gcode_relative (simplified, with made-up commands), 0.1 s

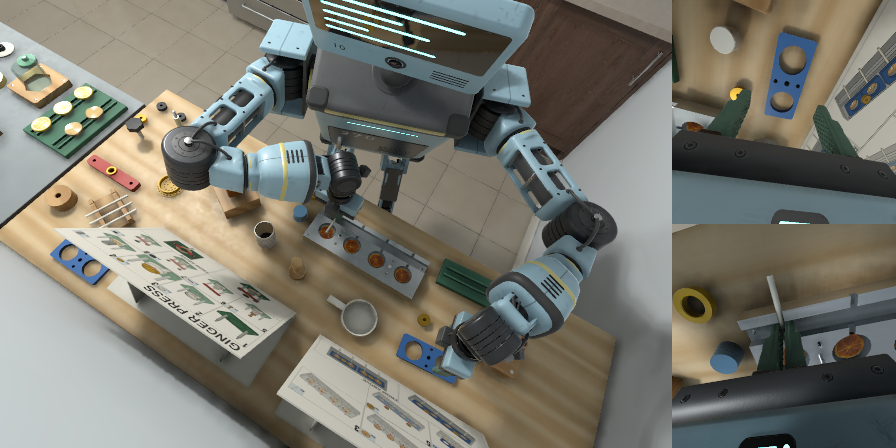R 305 -64 35, 0 0 -100, 34 94 0, 5. L 606 223 105, 0 0 -100, 97 -25 0, 76. Base. Camera 752 -49 888, -45 -1 -89, -19 98 8

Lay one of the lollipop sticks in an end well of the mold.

T1 G91 G1 X0.0 Y0.3 Z0.4 A0.0 B0.0 C0.0 S14.9
